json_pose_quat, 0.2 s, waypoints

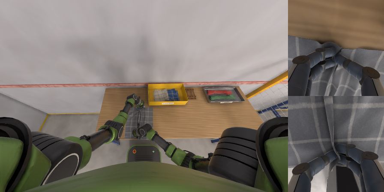R 263 50 14, 0 -3 -100, 2 -100 3, 0, tips 0 -6 141, 12 7 144, -12 6 144. L 536 41 14, 0 3 -100, 4 -100 -3, 0, tips 0 5 141, 12 -8 144, -12 -7 144. Base. Head 0 58. Camera 101 0 978, 53 0 -85, 0 -100 0
{"right": {"position": [0.263, 0.050, 0.014], "rotation": [0.015, 1.000, 0.012, 0.002], "gripper": 0.000, "thumb": [0.000, -0.006, 0.141], "index": [0.012, 0.007, 0.144], "middle": [-0.012, 0.006, 0.144]}, "left": {"position": [0.536, 0.041, 0.014], "rotation": [0.016, -1.000, -0.020, -0.001], "gripper": 0.000, "thumb": [0.000, 0.005, 0.141], "index": [0.012, -0.008, 0.144], "middle": [-0.012, -0.007, 0.144]}, "base": [0.000, 0.000, 0.000], "head": [-0.001, 1.014]}

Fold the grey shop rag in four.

{"right": {"position": [0.263, 0.050, 0.019], "rotation": [0.006, 1.000, 0.008, 0.001], "thumb": [0.000, 0.014, 0.130], "index": [0.012, -0.011, 0.136], "middle": [-0.012, -0.011, 0.135]}, "left": {"position": [0.536, 0.042, 0.018], "rotation": [0.008, -1.000, -0.015, -0.001], "thumb": [0.000, -0.014, 0.130], "index": [0.012, 0.008, 0.136], "middle": [-0.012, 0.009, 0.136]}}
